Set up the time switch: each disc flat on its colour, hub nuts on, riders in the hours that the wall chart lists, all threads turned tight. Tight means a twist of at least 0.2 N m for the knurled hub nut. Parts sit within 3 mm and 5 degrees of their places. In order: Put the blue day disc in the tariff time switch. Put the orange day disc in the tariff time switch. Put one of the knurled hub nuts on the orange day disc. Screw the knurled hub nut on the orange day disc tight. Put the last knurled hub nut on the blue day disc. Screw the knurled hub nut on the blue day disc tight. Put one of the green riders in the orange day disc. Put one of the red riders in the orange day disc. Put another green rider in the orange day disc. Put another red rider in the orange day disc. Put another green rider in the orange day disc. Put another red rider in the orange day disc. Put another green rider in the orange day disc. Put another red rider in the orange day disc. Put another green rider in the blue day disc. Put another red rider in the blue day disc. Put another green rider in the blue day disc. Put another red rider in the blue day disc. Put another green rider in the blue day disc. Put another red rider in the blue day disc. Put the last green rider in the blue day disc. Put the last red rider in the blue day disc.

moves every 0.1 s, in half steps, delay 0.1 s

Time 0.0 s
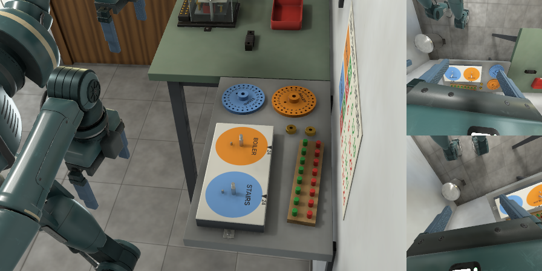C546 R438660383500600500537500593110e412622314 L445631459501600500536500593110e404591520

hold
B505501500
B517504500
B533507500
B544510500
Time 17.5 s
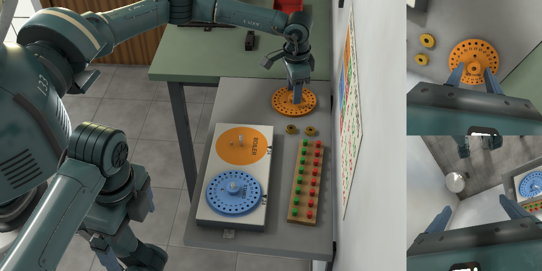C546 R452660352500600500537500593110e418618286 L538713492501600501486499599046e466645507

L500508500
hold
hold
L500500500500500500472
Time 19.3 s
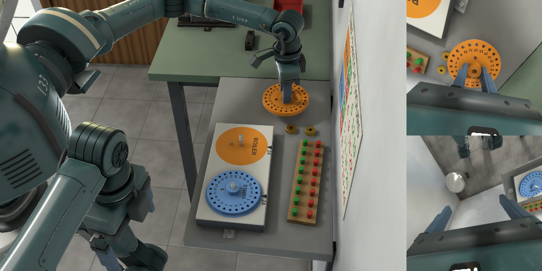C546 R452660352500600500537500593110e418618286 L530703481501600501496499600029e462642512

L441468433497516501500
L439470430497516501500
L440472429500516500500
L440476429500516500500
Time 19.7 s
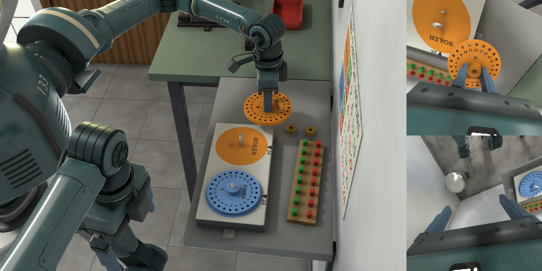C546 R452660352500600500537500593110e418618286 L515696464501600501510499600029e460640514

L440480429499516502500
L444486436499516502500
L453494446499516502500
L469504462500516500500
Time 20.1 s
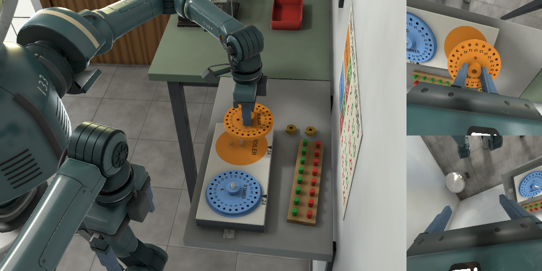C546 R452660352500600500537500593110e418618286 L505693451501600501521499598029e461640513

L481512476500516500500e509498493
L491514490
L497510497
hold
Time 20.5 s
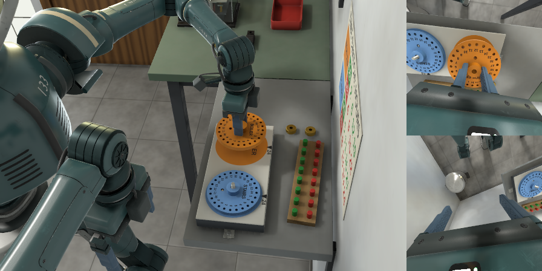C546 R452660352500600500537500593110e418618286 L501695447501600501529499596029e463641511

hold
hold
L500500500500502500500
L500504500
L500506500
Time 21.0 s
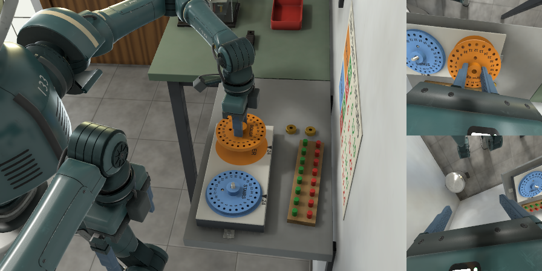C546 R452660352500600500537500593110e418618286 L501696447501600501530499595029e463641511

L500508500
L500510500
L500512500
L500510500
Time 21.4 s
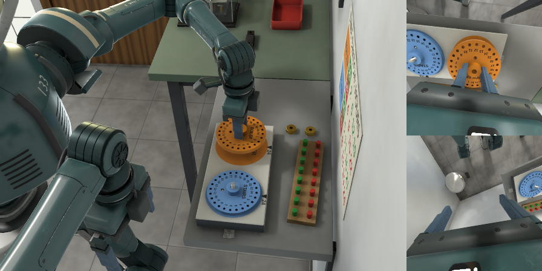C546 R452660352500600500537500593110e418618286 L501698447501600501530499595029e463641511

L500510500
L500510500
L500510500
L500510500
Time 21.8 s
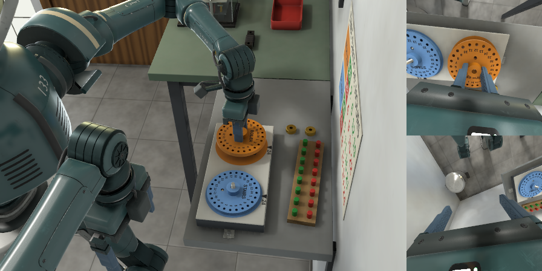C546 R452660352500600500537500593110e418618286 L501701447501600501530499595029e463642511

L500510500
L500510500
L500510500
L500510500
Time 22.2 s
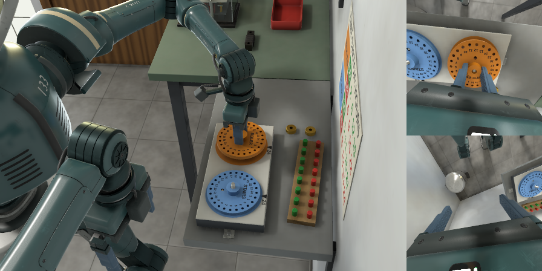C546 R452660352500600500537500593110e418618286 L501703447501600501530499595029e463643511

L500510500
L500510500
L500510500
L500510500
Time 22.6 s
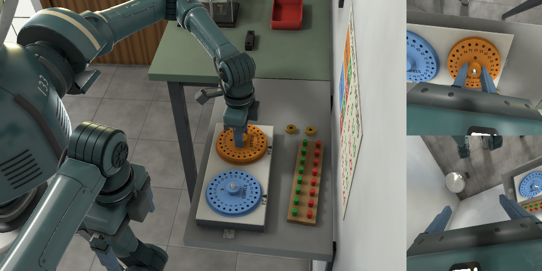C546 R452660352500600500537500593110e418618286 L501705447501600501530499595029e463643511

L500510500
L500506500
hold
hold
L500500500
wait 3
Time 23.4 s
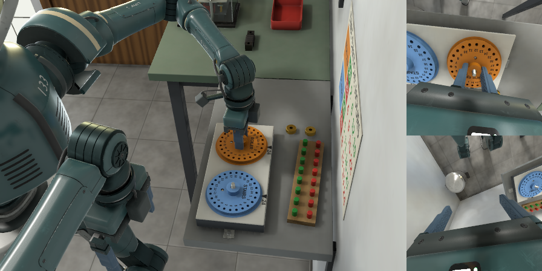C546 R452660352500600500537500593110e418619286 L501707447501600501530499595029e463644511

L500500500500500500510
L500500500500500500509
hold
hold
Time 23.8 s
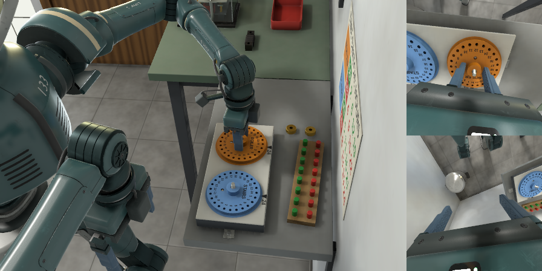C546 R452660352500600500537500593110e418618286 L501707447501600501530499595038e463644511

L500496500
L500482500
L506462502
L518446508500496500500
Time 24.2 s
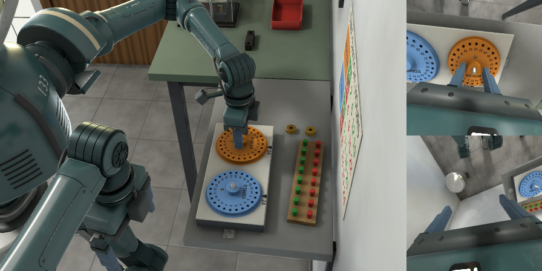C546 R452660352500600500537500593110e418618286 L501703447501600501530499595038e463643511

L540446520500494500500
L568474536500494500500
L588506545500492500500
L592530547500492500500
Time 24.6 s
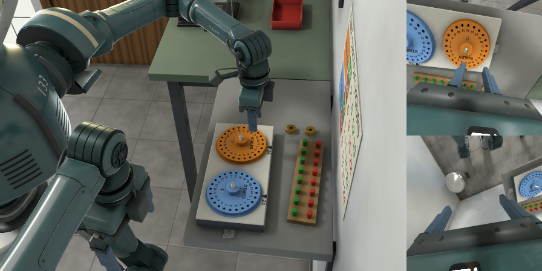C546 R452660352500600500537500593110e418618286 L515697454501600500525499597038e465642510

L584544544500494500500
L572550537500494500500
L557548530501492498500
L539540522501492498500
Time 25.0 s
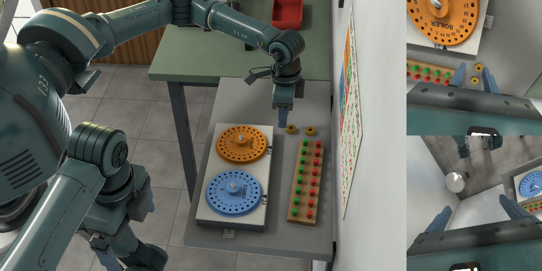C546 R452660352500600500537500593110e418618286 L529705462500600500520500598038e468644506

L521530512501494498500
L509522503
L502514501
hold
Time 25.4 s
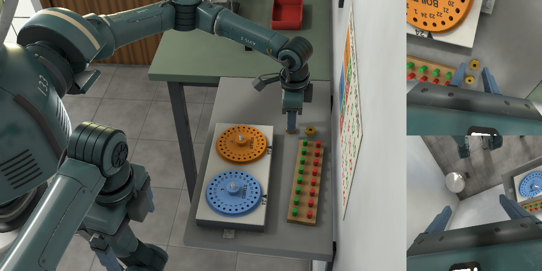C546 R452660352500600500537500593110e418618286 L533711464500600500517500599038e470647503

L500500500
hold
hold
L502512501
L501524503
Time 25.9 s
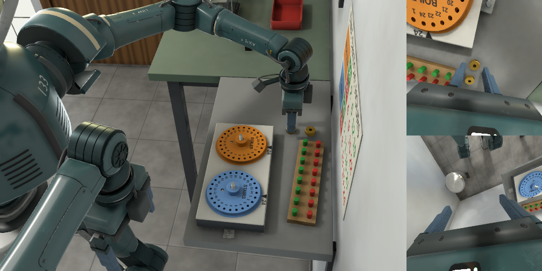C546 R452660352500600500537500593110e418618286 L534712464501600500517499599038e470647503

L499524502
L500518500
L500512500
L500508500
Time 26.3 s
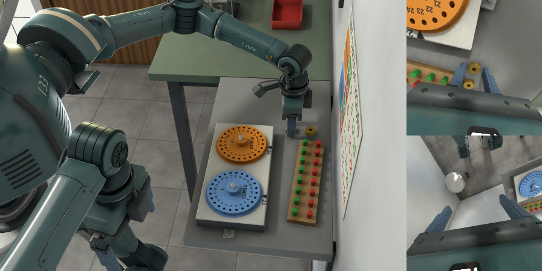C546 R452660352500600500537500593110e418618286 L534717465501600501517499599038e470649502

hold
hold
L500500500500500500477
hold
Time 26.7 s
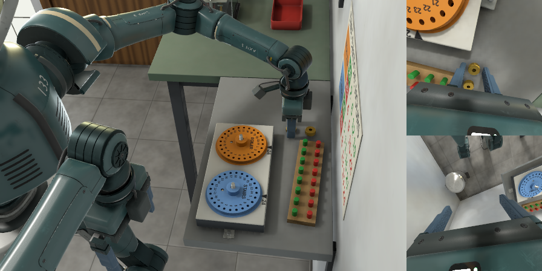C546 R452660352500600500537500593110e418618286 L534717465501600501517499599038e470649502

hold
hold
hold
hold
L500486500
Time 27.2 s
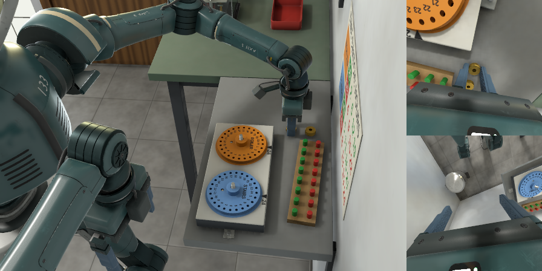C546 R452660352500600500537500593110e418618286 L534717465501600501517499599025e470649502

L497472497500494500500
L484462490500460500500
L468458483500422500500
L453458477500406500500
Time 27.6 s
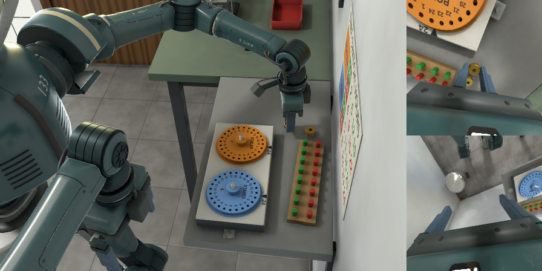C546 R452660352500600500537500593110e418618286 L530710462501600501486499599025e469647505

L443460470499404502500
L437464468499404502500
L435466467500402500500e485482518
L433468466500402500500
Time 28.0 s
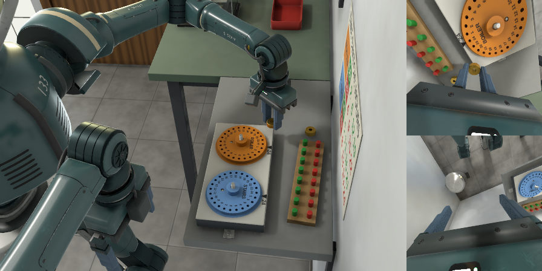C546 R452660352500600500537500593110e418619286 L517701455501600501424500565025e465643509

L436472465498404499500
L441480469497404501500
L450486474499402502500
L462496481499402502500
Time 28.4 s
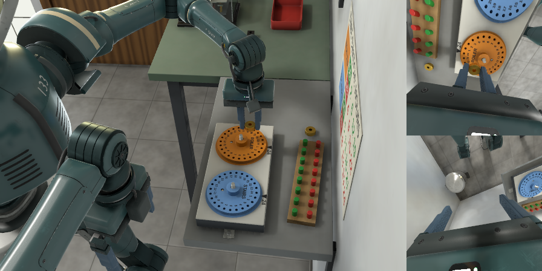C546 R452660352500600500537500593110e418619286 L505697449501600500400501507025e463642511

L477506486500410500500
L489508494500444500500
L497508497500480500500
L500504500
